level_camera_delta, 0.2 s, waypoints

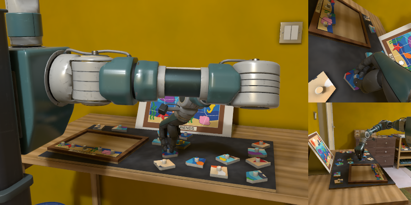R 46 397 1010, 0 100 0, -56 0 83, 6, tips 15 35 124, 24 57 126, 7 55 125, -10 40 63, -21 39 57. Base. Camera 432, 0 23 97, 100 2 0

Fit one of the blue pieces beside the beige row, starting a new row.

R497491501499498499494t501508498i499496498m500497498r500500497l501500498 B500500500
